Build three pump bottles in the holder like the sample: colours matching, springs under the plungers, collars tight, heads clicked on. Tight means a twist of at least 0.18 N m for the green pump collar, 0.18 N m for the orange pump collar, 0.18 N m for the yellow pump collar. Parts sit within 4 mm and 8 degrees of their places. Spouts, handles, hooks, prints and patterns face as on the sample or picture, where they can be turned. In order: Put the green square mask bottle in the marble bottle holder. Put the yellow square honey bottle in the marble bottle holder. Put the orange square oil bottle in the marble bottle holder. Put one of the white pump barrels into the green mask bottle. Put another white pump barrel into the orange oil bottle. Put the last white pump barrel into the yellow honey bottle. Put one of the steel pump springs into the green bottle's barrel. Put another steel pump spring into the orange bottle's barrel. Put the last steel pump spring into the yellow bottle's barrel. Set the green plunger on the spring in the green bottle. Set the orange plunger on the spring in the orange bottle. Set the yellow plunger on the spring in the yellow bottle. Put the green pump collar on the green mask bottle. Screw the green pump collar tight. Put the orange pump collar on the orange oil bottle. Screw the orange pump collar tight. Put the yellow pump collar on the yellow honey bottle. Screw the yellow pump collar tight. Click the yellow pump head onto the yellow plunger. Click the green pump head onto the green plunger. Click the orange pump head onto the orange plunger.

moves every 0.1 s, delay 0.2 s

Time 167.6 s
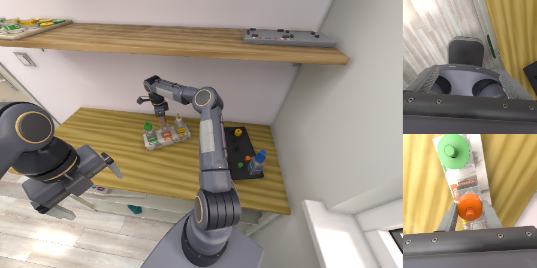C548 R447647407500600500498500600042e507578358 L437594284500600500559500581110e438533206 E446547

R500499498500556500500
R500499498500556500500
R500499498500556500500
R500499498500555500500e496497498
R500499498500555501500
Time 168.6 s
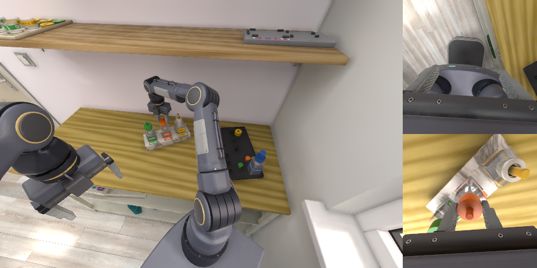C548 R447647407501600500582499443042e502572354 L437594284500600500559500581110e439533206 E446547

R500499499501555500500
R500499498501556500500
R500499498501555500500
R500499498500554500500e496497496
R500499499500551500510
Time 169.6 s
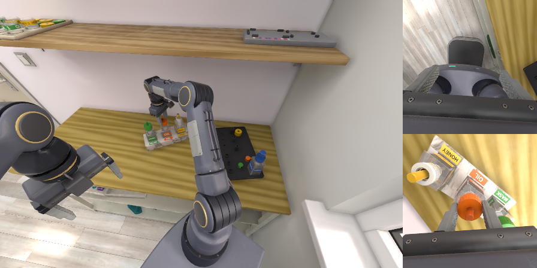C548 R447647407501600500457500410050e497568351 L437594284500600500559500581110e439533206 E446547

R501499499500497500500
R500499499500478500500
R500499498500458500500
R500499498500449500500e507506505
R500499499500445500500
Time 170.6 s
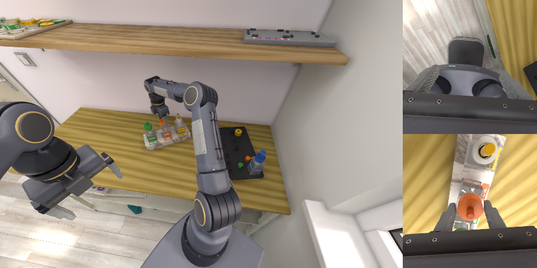C548 R447647407500600500585499447050e502572354 L437594284500600500559500581110e439533206 E446547

R500499499500445500500
R500499499500445500500e505508505
R500499498500445500500
R501499499500445500500
R500498498500444500500
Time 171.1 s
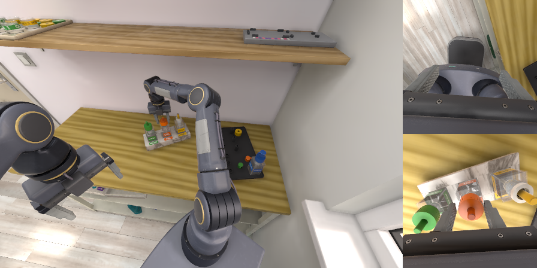C548 R447647407500600500593500536050e505575356 L437594284500600500559500581110e438533206 E446547

R500499498500444500500e504509506
R500499498500444500500
R501499499500445500500
R501498499500444500500
R500499499500444500500e503509505
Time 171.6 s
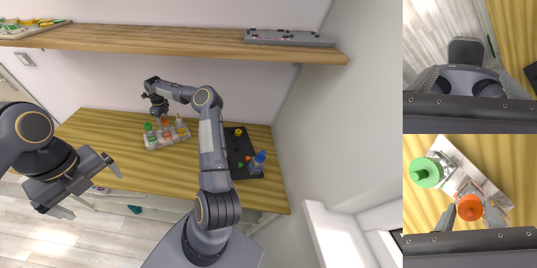C548 R447647407500600500516500599050e508578358 L437594284500600500559500581110e438533206 E446547

R499499498500444500500
R500499499500445500500
R500499499500444500500
R500499498500446500500e503508503
R501499498500451500500
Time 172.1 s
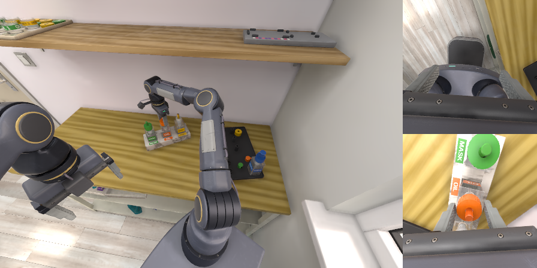C548 R447647407500600500416500555050e509581360 L437594284500600500559500581110e438533206 E446547

R501499499500469500500
hold
hold
R500499498500500500488
hold
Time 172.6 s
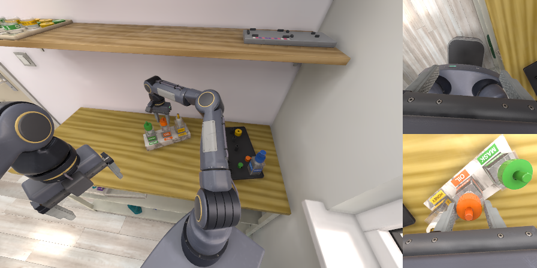C548 R447647407500600500402500520050e510583361 L437594284500600500559500581110e438533206 E446547

hold
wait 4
R500498499500500500494
hold
hold
R500499498
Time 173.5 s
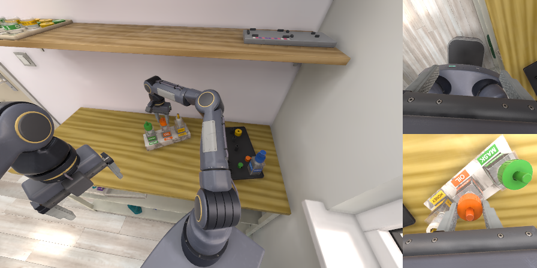C548 R447647407500600499402500521043e510583361 L437594284500600500559500581110e438533206 E446547

R500499498501504500500
R500499498501522500500
R500499499500541500500e498497498
R500499499500551500500
R500499499500554500500
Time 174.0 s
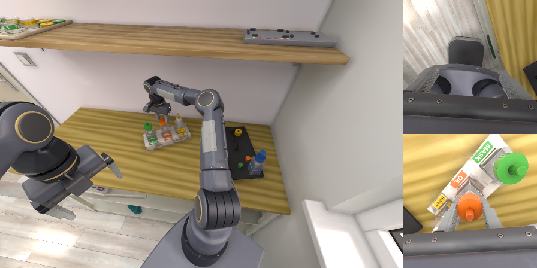C548 R447647407500600500413500550043e509582360 L437594284500600500559500581110e438533206 E446547

R500499498501556500500e498496498
R500499498501556500500
R501499498500555500500
R501499499500556500500
R500499499500556500500
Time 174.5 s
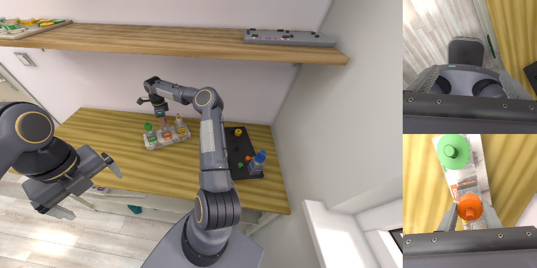C548 R447647407501600500508500600043e508579358 L437594284500600500559500581110e438533206 E446547

R500499498500557500500e495497498
R500499498500557500500
R500499498500556500500
R500499498500556500500
R500499498500557501500e496496498
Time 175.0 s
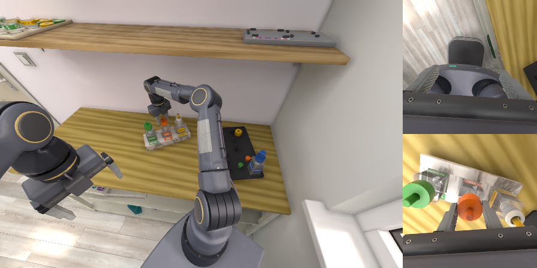C548 R447647407501600500585499552043e505575356 L437594284500600500559500581110e438533206 E446547

R500499498500556501500
R500499498500555501500
R499499498500556500500
R499498498500555500500e495497497
R500499499500556501500
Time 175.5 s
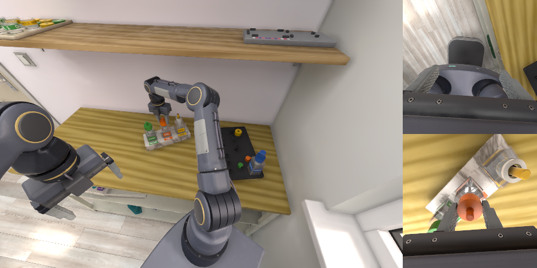C548 R447647407501600500583499444043e502572354 L437594284500600500559500581110e438533206 E446547

R501499499500557501500
R500499499500555500500
R500499498501555499500
R500499498501555500500e495496497
R500499498500550500510
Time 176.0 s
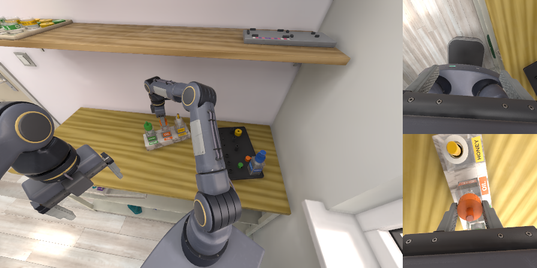C548 R447648407500600500504500400043e499569352 L437594284500600500559500581110e438533206 E446547

R501499499500531500507
R500499498500512500500
hold
hold
hold
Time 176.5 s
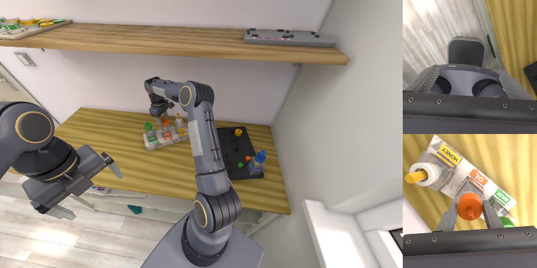C548 R447648407500600500457500410050e498568351 L437594284500600500559500581110e439533206 E446547

R501499499500496500500
R501498499500478500500
R500498499500458500500
R500499499500448500500
R500499498500445500500e507507506
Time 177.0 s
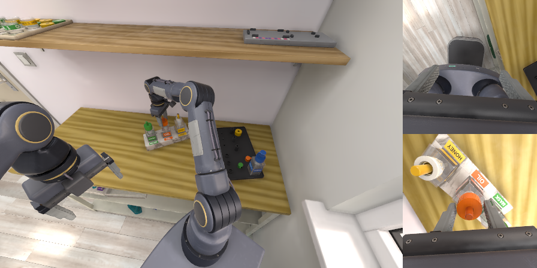C548 R447647407500600500498500400050e499569351 L437594284500600500559500581110e438533206 E446547

R501499498500445500500
R501499499500444500500
R500499499500444500500
R500499499500443500500e506508506
R500499498499444500500
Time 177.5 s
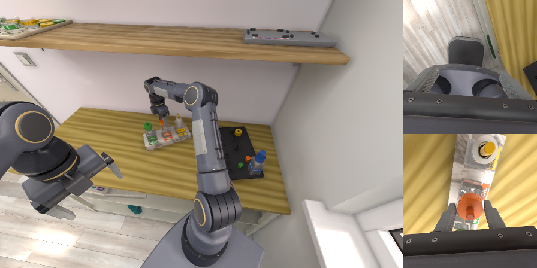C548 R447647407500600500585500447050e502572354 L437594284500600500559500581110e439533206 E446547

R501499498499444500500
R500499498500444500500
R500499499500444500500e504508505
R500499499500444500500
R501499499500444500500
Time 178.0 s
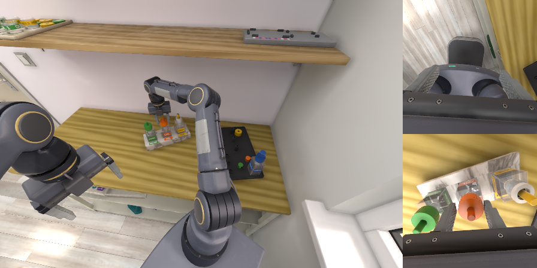C548 R447648407501600500589500546050e505575356 L437594284500600500559500581110e439533206 E446547

R500499498500444500500
R500499498500445500500e505508505
R500498498500444500500
R501499499500444500500
R500499499500445500500
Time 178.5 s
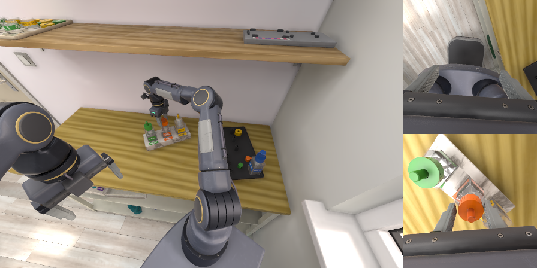C548 R447648407501600500515500599050e508579358 L437594284500600500559500581110e438533206 E446547

R500499499500444500500e503509504
R500499499500443500500
R501499499500444500500
R500498498500445500500
R500499498500451500500e502509504
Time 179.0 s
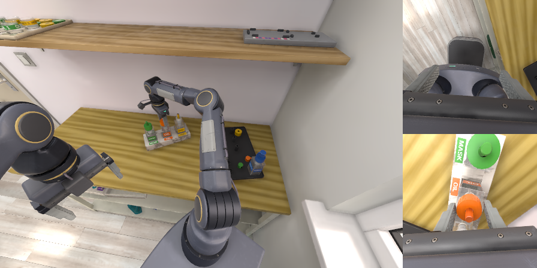C548 R447647407500600500416500554050e509582360 L437594284500600500559500581110e438533206 E446547

R500499498500470500500
R501499499500489500500
R500498499
R500499499500500500488
hold
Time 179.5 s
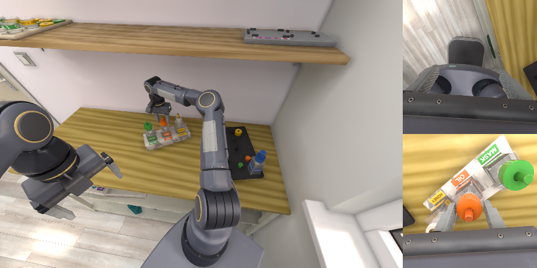C548 R447647407500600500402500520050e510584361 L437594284500600500559500581110e438533206 E446547

hold
R500498498
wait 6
R501498498
hold
hold
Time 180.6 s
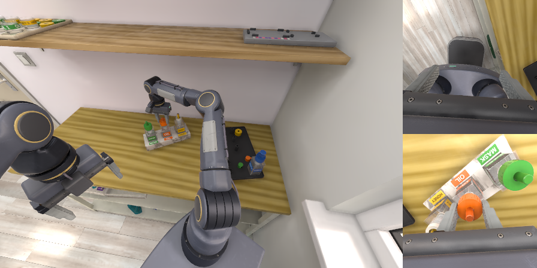C548 R447647407500600500402500520042e510584361 L437594284500600500559500581110e438533206 E446547

hold
R500498498500521500500
R500499498500542500500
R500499498500553500500
R500499498500555500500e496495498
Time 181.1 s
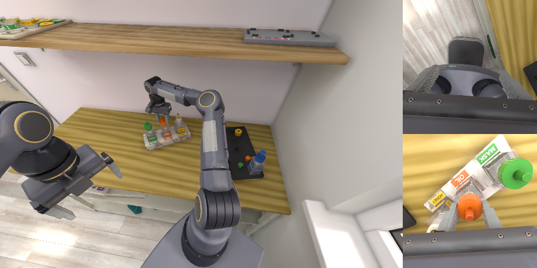C548 R447647407500600500408500540042e510582360 L437594284500600500559500581110e438533205 E446547

R501499498500557500500
R501498498500556500500
R500498498499555500500e495497498
R500499498499556500500
R501500498500556500500
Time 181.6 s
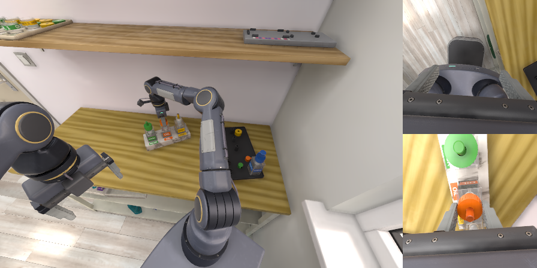C548 R447647407500600500497500600042e508579358 L437594284500600500559500581110e438533206 E446547

R501498498500556500500
R500498498500556500500e495497498
R500499498499555500500
R500499498499555500500
R500498498500556500500
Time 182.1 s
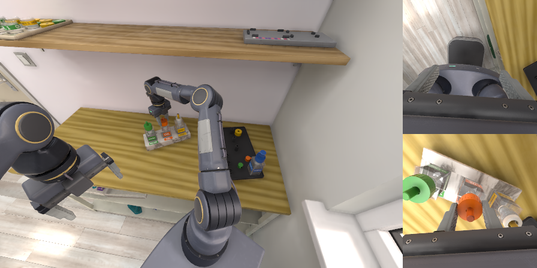C548 R447648407500600500584500554042e506576357 L437594284500600500559500581110e438533206 E446547

R500498498500556500500e495496497
R500498498500557500500
R500499499500556500500
R500499498500556500500
R500499498500555500500e496496497
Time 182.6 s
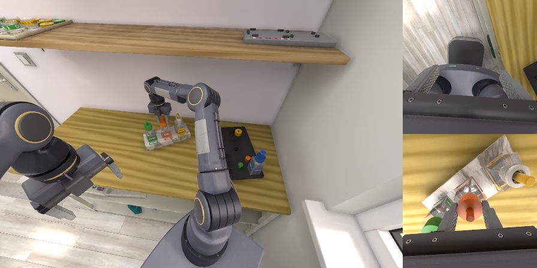C548 R447648407501600500588499453042e502572354 L437594284500600500559500581110e438533206 E446547

R500498498500555500500
R500499499500556500500
R500499499501555500500
R500498498501554500500e495497496
R500498498500548500500
